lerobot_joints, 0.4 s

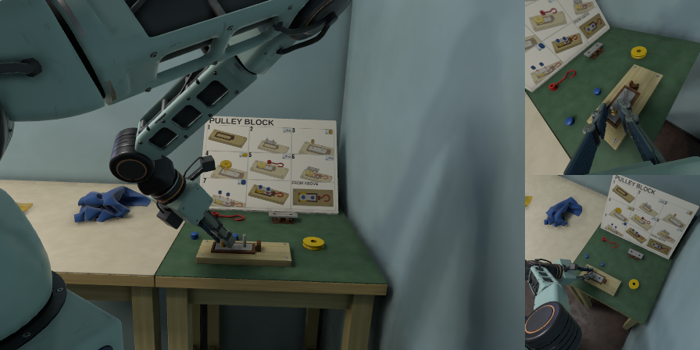R joints 26 64 58 136 -134 74 -47, 502 118 47, 68 -10 -73, -15 -99 0, 24. Torso joints 410. Base. Camera -37 -305 364, 83 50 -25, 53 -85 4
{"j1.pos": 26.3, "j2.pos": 64.2, "j3.pos": 58.3, "j4.pos": 136.2, "j5.pos": -134.5, "j6.pos": 74.4, "j7.pos": -47.2, "grip.pos": 18, "t1.pos": 410.4, "forward.pos": 0.0, "left.pos": 0.0, "turn_left.pos": 0.0}

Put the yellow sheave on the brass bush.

{"j1.pos": 28.8, "j2.pos": 60.0, "j3.pos": 61.6, "j4.pos": 137.1, "j5.pos": -130.6, "j6.pos": 72.1, "j7.pos": -49.3, "grip.pos": 18, "t1.pos": 410.8, "forward.pos": 0.2, "left.pos": 0.0, "turn_left.pos": 0.0}
